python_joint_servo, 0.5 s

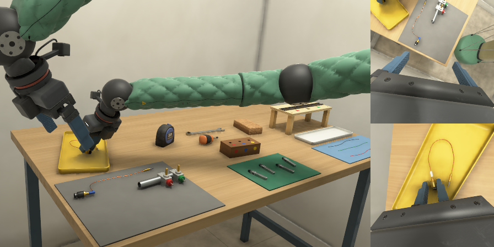R joints 68 0 -80 56 -135 61 51, 999 218 827, 49 17 -86, 20 -98 -9, 22. L joints 121 -10 135 109 77 76 -165, 695 430 1005, 6 -49 -87, -99 -12 0, 110. Torso joints 718. Camera 76 732 1254, 68 -67 -31, -69 -72 7
right.servo_j([1.182, 0.003, -1.392, 0.981, -2.348, 1.058, 0.890])
right.gripper.move(0.022)
left.servo_j([2.110, -0.180, 2.360, 1.894, 1.336, 1.320, -2.872])
left.gripper.move(0.110)
torso.move(0.718)

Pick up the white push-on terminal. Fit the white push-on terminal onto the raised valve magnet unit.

right.servo_j([1.233, 0.083, -1.373, 1.203, -2.339, 1.199, 0.972])
right.gripper.move(0.062)
